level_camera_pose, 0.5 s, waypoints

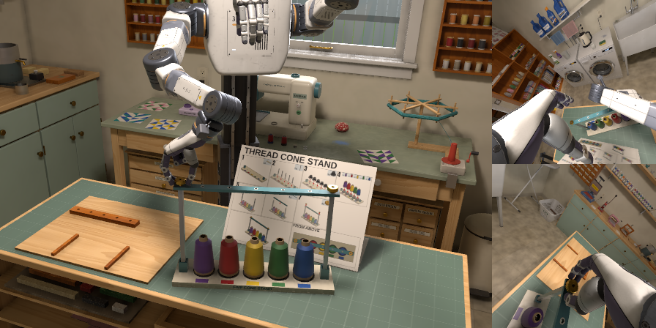R -155 547 1139, 0 100 0, -98 0 21, 27, tips 14 26 124, 24 67 125, 6 69 125, -11 42 56, -22 41 51. L -2 205 1265, 0 100 0, -17 0 99, 96, tips 15 12 123, 21 -106 124, 4 -106 125, -13 -107 122, -28 -104 102. Base. Camera 840, 1 40 92, 100 -2 0
R461637535500600500402500521027t500500500i500500500m500500500r500500500l500500500 L499551566500600500483500599096t500500500i500500500m500500500r500500500l500500500 B500500500

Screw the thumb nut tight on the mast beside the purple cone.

R461637535500600499422500437030t501498500i500502500m500501500r500498508l501498507
